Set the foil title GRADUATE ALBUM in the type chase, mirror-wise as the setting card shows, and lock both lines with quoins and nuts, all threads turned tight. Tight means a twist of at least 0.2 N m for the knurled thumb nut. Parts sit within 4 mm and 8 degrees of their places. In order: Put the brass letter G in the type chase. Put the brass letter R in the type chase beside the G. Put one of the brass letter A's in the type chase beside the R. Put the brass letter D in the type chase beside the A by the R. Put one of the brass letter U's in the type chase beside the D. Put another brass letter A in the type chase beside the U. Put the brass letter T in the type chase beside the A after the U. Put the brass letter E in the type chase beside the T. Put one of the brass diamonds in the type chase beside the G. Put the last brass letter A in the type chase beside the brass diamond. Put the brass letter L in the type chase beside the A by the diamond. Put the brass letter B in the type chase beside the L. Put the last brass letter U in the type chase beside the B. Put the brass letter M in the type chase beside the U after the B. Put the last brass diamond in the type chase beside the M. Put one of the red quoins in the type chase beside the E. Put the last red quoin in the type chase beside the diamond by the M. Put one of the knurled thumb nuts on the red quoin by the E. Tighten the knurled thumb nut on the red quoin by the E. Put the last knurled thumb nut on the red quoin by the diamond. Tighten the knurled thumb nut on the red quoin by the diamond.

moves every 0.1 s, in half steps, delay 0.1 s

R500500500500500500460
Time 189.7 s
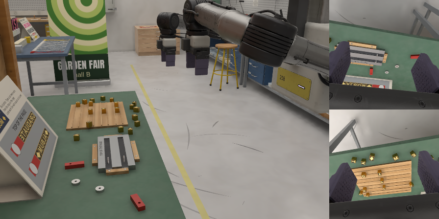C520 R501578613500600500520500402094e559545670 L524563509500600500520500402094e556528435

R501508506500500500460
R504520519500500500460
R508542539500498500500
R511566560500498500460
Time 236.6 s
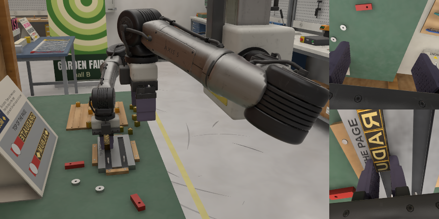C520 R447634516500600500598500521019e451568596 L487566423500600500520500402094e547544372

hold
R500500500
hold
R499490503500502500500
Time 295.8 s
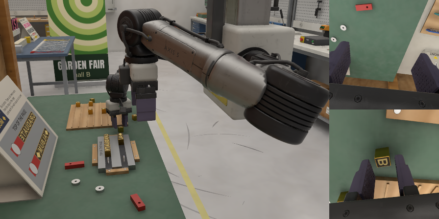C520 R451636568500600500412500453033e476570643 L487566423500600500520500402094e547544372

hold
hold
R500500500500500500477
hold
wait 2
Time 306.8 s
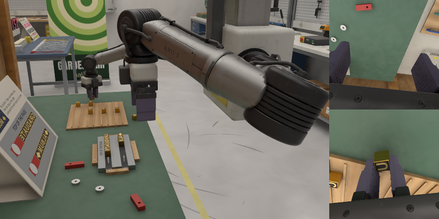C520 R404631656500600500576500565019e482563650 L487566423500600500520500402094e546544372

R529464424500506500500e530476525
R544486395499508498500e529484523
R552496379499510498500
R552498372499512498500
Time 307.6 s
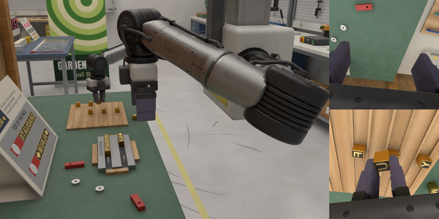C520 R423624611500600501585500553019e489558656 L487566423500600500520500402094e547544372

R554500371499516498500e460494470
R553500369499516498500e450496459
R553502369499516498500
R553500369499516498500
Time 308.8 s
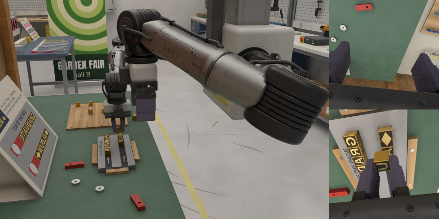C520 R457625529500600500597500524019e454561611 L487566423500600500520500402094e547544372

R523514446499504498500
R511514475
R503508494498502501500
hold
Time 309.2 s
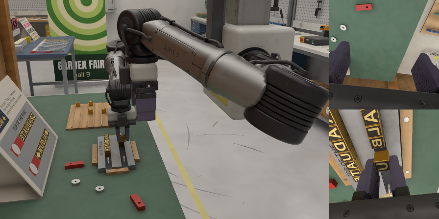C520 R461627518500600500598500521019e450564597 L487566423500600500520500402094e547544372

hold
hold
hold
R496500497502500499500
R494500497
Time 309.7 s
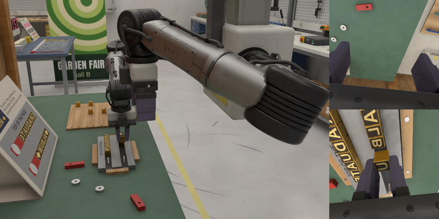C520 R461627518500600500598500521019e451564598 L487566423500600500520500402094e547544372

R494506497
R497514499501500502500
R500522500
R501524502
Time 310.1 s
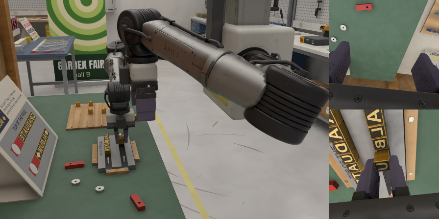C520 R460630518500600501598500521019e450565597 L487566423500600500520500402094e547544372

R501520502
R498514501
R498508501
R499504503
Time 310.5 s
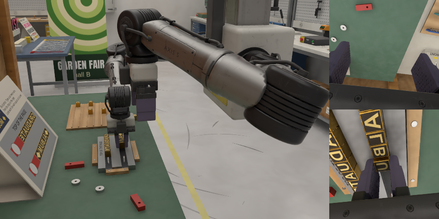C520 R460634518500600501598500521019e451568596 L487566423500600500520500402094e547544372

R498502505
R498502505
hold
hold
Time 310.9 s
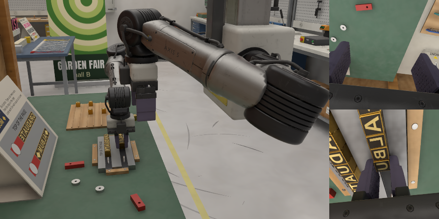C520 R460634518500600500598500521019e451568597 L487566423500600500520500402094e547544372

hold
R499500503500500500514
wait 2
R499500503
hold
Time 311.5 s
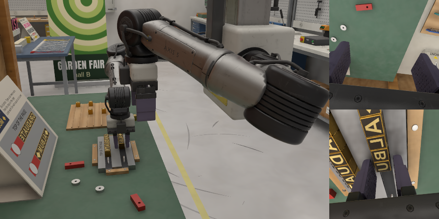C520 R460634519500600500598500521033e451568597 L487566423500600500520500402094e547544372

hold
R501492502500502500500
R500476504500506500500
R499468523500520500500
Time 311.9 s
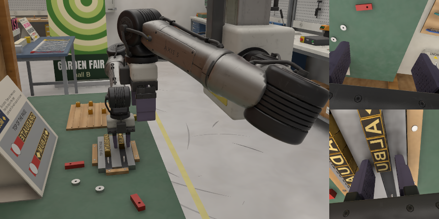C520 R460634519500600500598500520033e451568598 L487566423500600500520500402094e547544372

R501470555500540500500
R503480579500560500500e522482580
R503492588500572500500
R502498586502580499500
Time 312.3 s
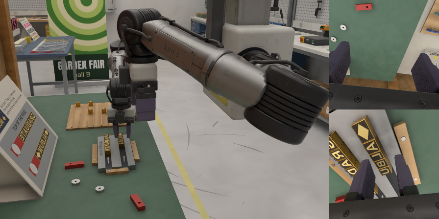C520 R460628529500600500600500492033e454564609 L487566423500600500520500402094e547544372

R503500583502582499500
R504500580500586500500
R503500579500586500500
R501500575500586500500
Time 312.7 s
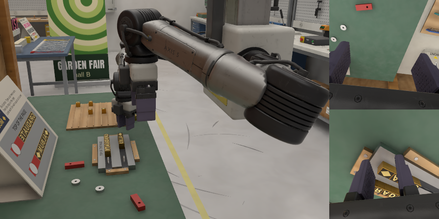C520 R461627547500600500577500436033e463565627 L487566423500600500520500402094e547544372

R502502572500588500500e551494567
R502500572500588500500
R501500575502588499500
R502500577502586499500
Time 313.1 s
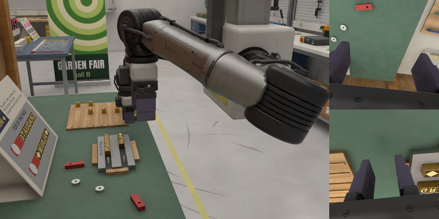C520 R461627564500600500521500402033e474565643 L487566423500600500520500402094e547544372

R502500577500586500500
R504500580500584500500
R504500585500582500500
R502502586500576500500
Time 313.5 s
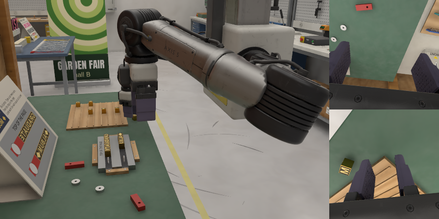C520 R462627581501600500458500409033e489564656 L487566423500600500520500402094e547544372

R502504586502568499500
R501506571503554501500
R500510548501534502500
R500510525500516500500
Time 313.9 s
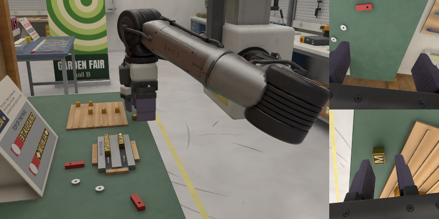C520 R462628598501600500419501441033e505561664 L487566423500600500520500402094e547544372

R500506509500506500500
hold
hold
R500508500
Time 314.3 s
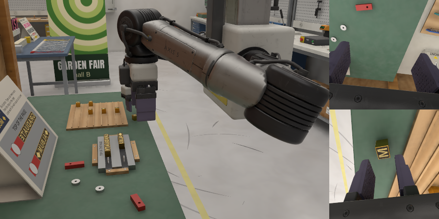C520 R462629602500600500415500448033e508561666 L487566423500600500520500402094e547544372

R499516498
R501526497
R501534497
R502530499
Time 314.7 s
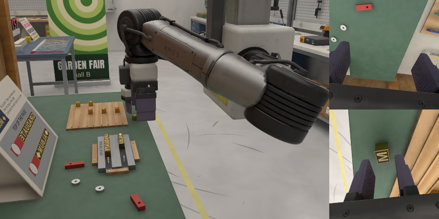C520 R462634601500600500415500448033e506562665 L487566423500600500520500402094e547544372

R502520499
R499510498
hold
hold
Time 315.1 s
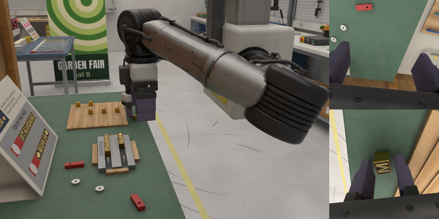C520 R463638601500600500415500448033e505563664 L487566423500600500520500402094e547544372

hold
R501500502500500500477
hold
R500500500
hold
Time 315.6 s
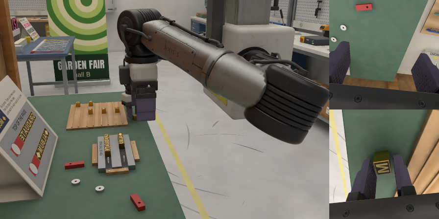C520 R463638601500600500415500448025e506563664 L487566423500600500520500402094e547544372

hold
hold
R500490500
R500474500
R499454494500496500500
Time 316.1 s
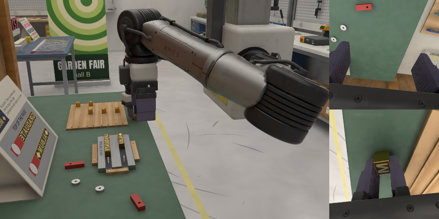C520 R463636601500600500415500448019e506562665 L487566423500600500520500402094e547544372

R500440484500488500500
R498446460500470500500
R498466428500450500500e438498471
R498486410500434500500
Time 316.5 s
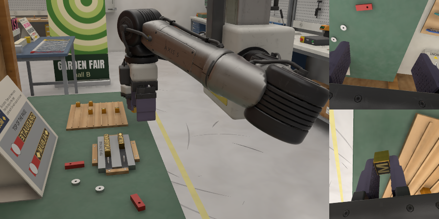C520 R463626597500600500421500438019e505561664 L487566423500600500520500402094e547544372

R497494408500424500500
R500500413499420498500
R499500416499418498500
R498500419500418500500
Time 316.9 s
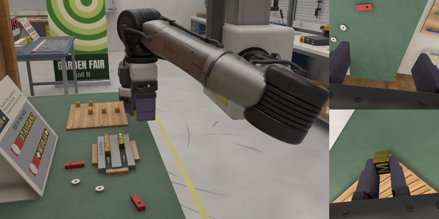C520 R462624575500600500472500404019e483564651 L487566423500600500520500402094e547544372

R499500420500418500500e432504435
R500500422500416500500e436498435
R499500425497416499500e442496429
R499500425499416498500
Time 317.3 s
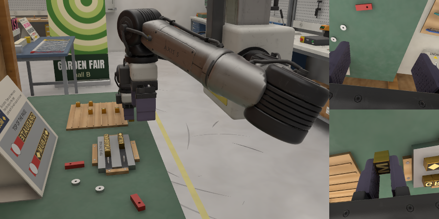C520 R462624560500600501526501404019e472564640 L487566423500600500520500402094e547544372

R498498423500416500500
R497498421498416501500
R499500420498416501500
R500500418500418500500
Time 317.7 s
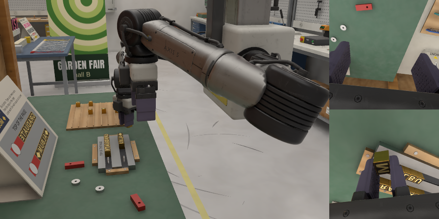C520 R461624543500600500579500438019e461564624 L487566423500600500520500402094e547544372

R499500411500420500500e462494407
R498500410500426500500e467492408
R500504413500436500500e474498409
R499510429498450501500e484506426
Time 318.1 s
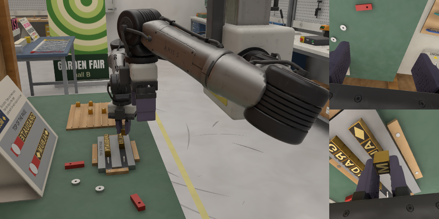C520 R461624522500600501600500499019e451563600 L487566423500600500520500402094e547544372

R500516454497468499500e492508449
R499514478500484500500
R499506494500494500500
hold
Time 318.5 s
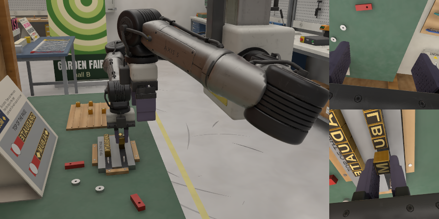C520 R461627514500600500598500519019e450565593 L487566423500600500520500402094e547544372

hold
hold
R502510499
R503518498
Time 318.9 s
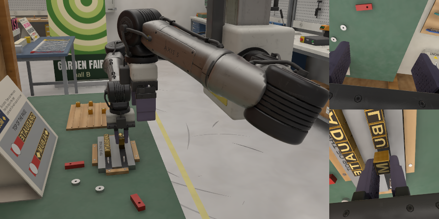C520 R461627514500600500598500520019e450565593 L487566423500600500520500402094e547544372

R503522498
R502522499
R500520500
R498514501
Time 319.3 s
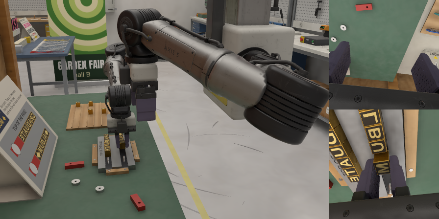C520 R461632513501600500598499520019e450568592 L487566423500600500520500402094e547544372

R499510503
R500506504
R498502505
R498500505
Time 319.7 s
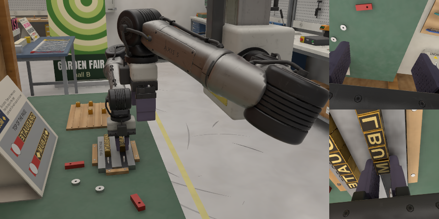C520 R461634514500600500598500520019e450569592 L487566423500600500520500402094e547544372

hold
hold
hold
R499502503501500502514
hold
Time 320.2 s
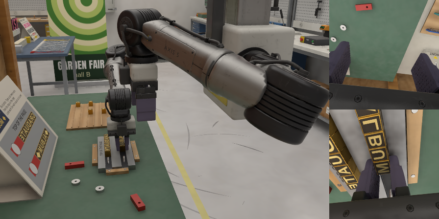C520 R461634514501600500598500520019e450569593 L487566423500600500520500402094e547544372

hold
hold
hold
hold
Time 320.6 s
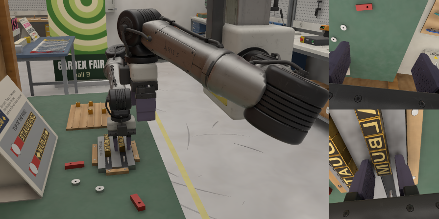C520 R461635514500600500598500520033e450569593 L487566423500600500520500402094e547544372

R500490500
R497476504
R489468525500502500500
R471468560500506500500
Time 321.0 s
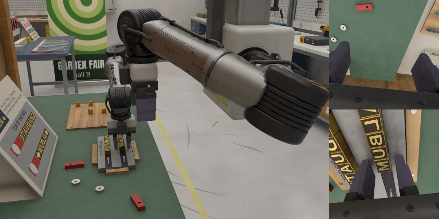C520 R461632515500600500598500520033e450568594 L487566423500600500520500402094e547544372

R453476593500510500500
R443490615500512500500e534480614
R439498624500514500500e544482615
R437500625502516499500e550486610
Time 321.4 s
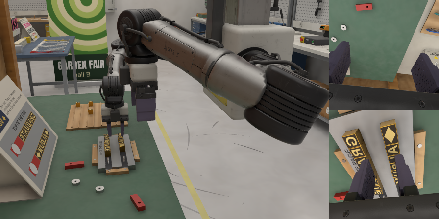C520 R452627532500600500599500514033e455563612 L487566423500600500520500402094e547544372

R437500625502518499500e554492596
R439500624500520500500e557490590
R438500626500520500500
R438500626502520499500
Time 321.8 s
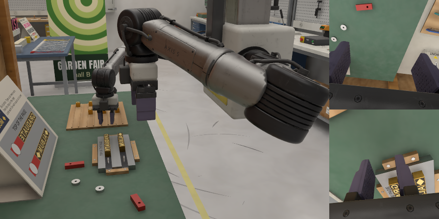C520 R438627559500600500600500500033e467560634 L487566423500600500520500402094e547544372

R436496623501520502500
R436500623501522502500
R439500624501522502500e536492535
R439500624500520500500
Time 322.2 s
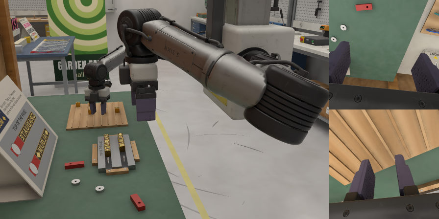C520 R425627587500600500599500485033e477560646 L487566423500600500520500402094e547544372

R437498625500520500500
R437500625503518501500
R437500625503518501500
R436500623501516502500e491502491
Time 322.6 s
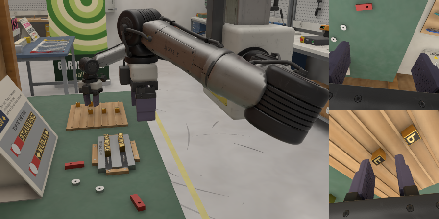C520 R410627618500600500595500469033e482560650 L487566423500600500520500402094e547544372

R438500619501514502500e479504482
R442500610501512502500e468506472
R455502587500510500500
R469506556
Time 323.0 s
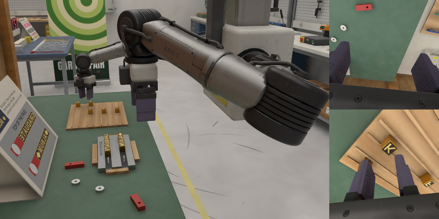C520 R399627641500600500592500460033e478561647 L487566423500600500520500402094e546544372

R483510528503502501500
R493506508
hold
hold
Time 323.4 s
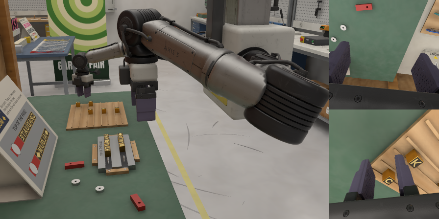C520 R395628649500600500591500458033e474563643 L487566423500600500520500402094e547544372

hold
B501500500
B509500500
B521500500
B528500500
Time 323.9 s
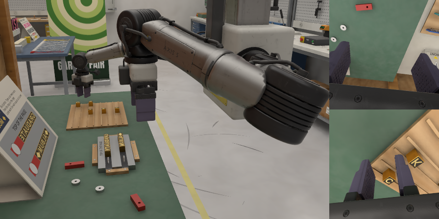C520 R394628649500600501591500458033e473563642 L487566423500600500520500402094e545544372

B523500500
B510500503
B500500514
B497500531
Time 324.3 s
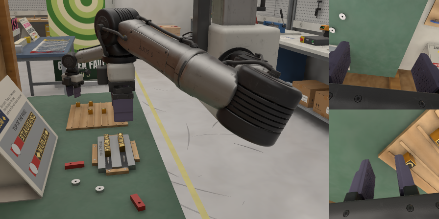C520 R383627646499600501591501458033e464563640 L476565420500600500520500402094e537544370

B498500548
B500500559
B501500564
B500500561
